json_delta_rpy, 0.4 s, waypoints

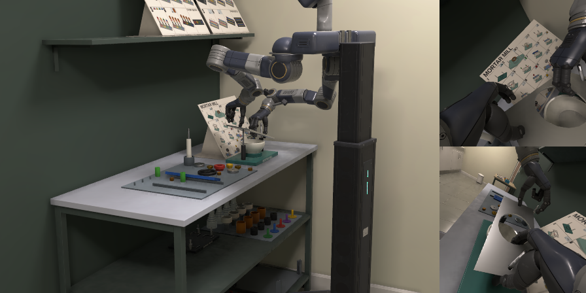R 514 -250 107, -11 23 -97, 18 96 21, 57, tips 14 6 124, 24 79 125, 7 78 125, -10 43 56, -22 42 51. L 535 -81 191, 20 -5 -98, -95 25 -21, 57, tips 15 -11 124, 24 -83 125, 6 -84 125, -10 -40 66, -21 -39 59. Base. Camera -1113 2171 644, 60 -77 -20, -79 -61 -1

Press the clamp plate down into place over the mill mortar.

{"right": {"position": {"x": 2.6, "y": 0.4, "z": 3.7}, "rotation": {"roll": 0.8, "pitch": 0.5, "yaw": -2.4}, "grip": 0.44, "thumb": {"thumb_x": 16.7, "thumb_y": 39.4, "thumb_z": -8.1}, "index": {"index_x": -2.3, "index_y": -14.9, "index_z": -2.7}, "middle": {"middle_x": -2.9, "middle_y": -14.0, "middle_z": -4.0}, "ring": {"ring_x": -0.1, "ring_y": 0.2, "ring_z": -0.1}, "little": {"little_x": 0.5, "little_y": -0.4, "little_z": 0.3}}, "left": {"position": {"x": 6.4, "y": 1.9, "z": -5.1}, "grip": 0.61, "thumb": {"thumb_x": 0.5, "thumb_y": 0.1, "thumb_z": 0.1}, "middle": {"middle_x": 0.0, "middle_y": -0.2, "middle_z": 0.0}, "ring": {"ring_x": -0.9, "ring_y": -0.1, "ring_z": -0.2}, "little": {"little_x": 0.2, "little_y": 0.1, "little_z": 0.6}}}
